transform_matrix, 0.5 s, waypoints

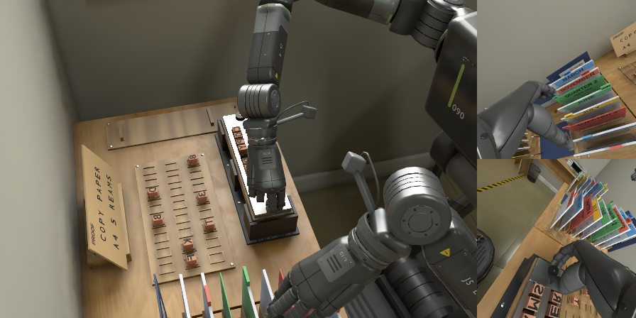R 448 -106 95, 0 0 -100, 22 97 0, 15, tips 15 33 123, 24 63 125, 7 63 124, -10 43 56, -22 42 51. L 551 229 324, -1 0 -100, -100 0 1, 96, tips 15 12 123, 21 -106 124, 4 -106 125, -13 -107 122, -28 -104 102. Base. Camera 777 508 1015, -25 -61 -75, -93 37 1
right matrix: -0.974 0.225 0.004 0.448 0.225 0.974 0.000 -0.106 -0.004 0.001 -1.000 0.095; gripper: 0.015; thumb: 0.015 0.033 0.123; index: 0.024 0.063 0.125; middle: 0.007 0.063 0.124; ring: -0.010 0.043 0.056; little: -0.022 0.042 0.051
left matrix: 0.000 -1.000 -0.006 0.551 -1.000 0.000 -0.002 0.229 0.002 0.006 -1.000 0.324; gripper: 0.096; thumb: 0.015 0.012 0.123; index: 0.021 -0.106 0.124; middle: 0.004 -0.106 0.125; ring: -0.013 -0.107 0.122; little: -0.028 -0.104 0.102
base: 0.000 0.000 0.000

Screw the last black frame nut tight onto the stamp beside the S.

right matrix: -0.974 0.225 0.003 0.449 0.225 0.974 -0.002 -0.105 -0.003 -0.001 -1.000 0.096; gripper: 0.020; thumb: 0.016 0.030 0.123; index: 0.024 0.066 0.125; middle: 0.007 0.066 0.125; little: -0.021 0.041 0.051
left matrix: 0.000 -1.000 -0.005 0.551 -1.000 0.000 -0.002 0.230 0.002 0.005 -1.000 0.324
